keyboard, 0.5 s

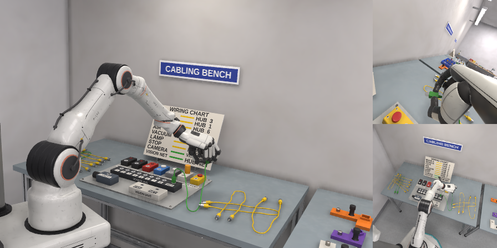R 129 544 1574, 31 95 11, 93 -27 -24, 1, tips 24 51 154, 28 82 157, 9 64 89, -14 61 79, -31 60 72. Base. Camera 671, 1 22 97, 100 -6 0

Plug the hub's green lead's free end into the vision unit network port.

> a73 r28 s41 k25 q20 l5 x1 thumb -1 0 1
